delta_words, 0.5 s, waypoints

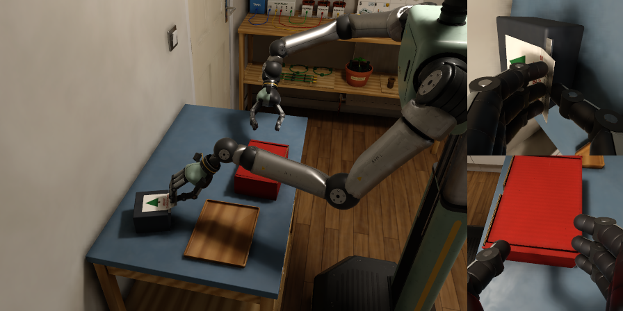R 110 831 1273, -14 61 -78, -99 -8 11, 62, tips 0 -45 145, 23 36 147, 0 35 147, -23 39 147. L -195 881 944, -71 70 -9, 70 71 7, 1, tips 0 13 144, 23 -6 146, 0 -6 146, -23 -7 146. Base. Camera 977, -1 61 79, 100 1 0

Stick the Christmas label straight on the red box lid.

R right 0 tipaway 0 close 17t500508500i500491500m500491500r500491500 L right 11 up 68 away 7 tipnear 1 cw 1 tipleft 13 close 1t500495498i500504499m500505499r500504500 B500500500
